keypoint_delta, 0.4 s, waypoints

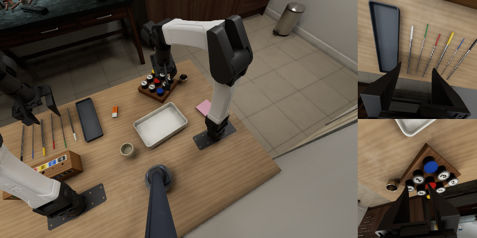R -61 531 505, -9 95 29, -96 0 -29, 46. L -519 517 291, -1 100 5, -88 1 -47, 75. Camera 627, 0 87 49, 100 0 0

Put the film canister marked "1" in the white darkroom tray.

R498503501498497507497496510
